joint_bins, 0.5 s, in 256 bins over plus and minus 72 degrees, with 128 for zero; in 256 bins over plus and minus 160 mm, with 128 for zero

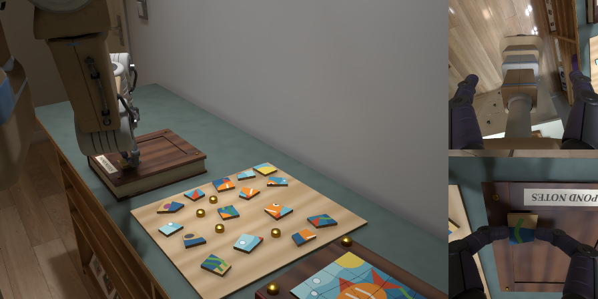R joints 20 4 4 82 7 -103 -29, 415 -335 69, -1 0 -100, 96 27 -1, 30, tips 0 -25 131, 0 22 131. L joints 116 -15 -94 91 -79 24 -73, 282 -31 330, 0 0 -100, 0 -100 0, 126, tips 0 75 146, 0 -74 147. Torso joints 663. Base. Camera -551 -323 551, 87 -23 -44, -27 -96 -3

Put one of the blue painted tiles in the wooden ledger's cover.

129 128 129 125 128 131 128 31 128 128 128 128 128 128 128 128 128 128 128 128 128 255 128 128 128 128 128 128 128 128 128 128
